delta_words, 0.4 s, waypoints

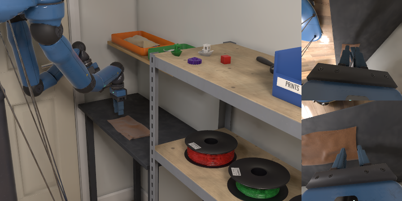R -165 849 2038, 4 100 -4, -49 5 87, 35. L -279 749 2126, 42 89 -15, 82 -31 48, 17. Base. Camera 899, 0 36 93, 100 0 0

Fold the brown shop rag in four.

R left 1 down 11 away 6 tipnear 1 tipleft 1 L right 0 B500500500
